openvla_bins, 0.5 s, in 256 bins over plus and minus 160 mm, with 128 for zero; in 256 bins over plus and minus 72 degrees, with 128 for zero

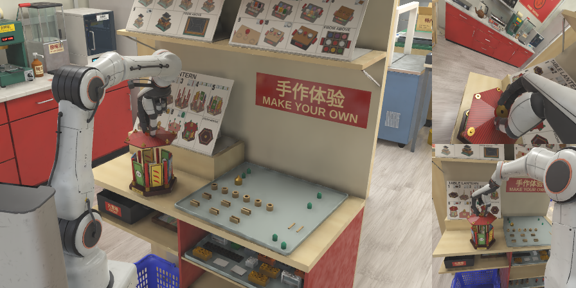R -238 -53 1652, 0 93 37, -44 -33 83, 29, tips 22 38 176, 33 88 178, 8 90 178, -14 60 80, -31 59 73. Base. Camera 831, 0 -92 -39

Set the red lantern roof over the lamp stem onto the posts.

127 136 132 128 128 128 27 127 128 127 128 128 128 128 128 128 128 128 128 128 128 128 128 128 128
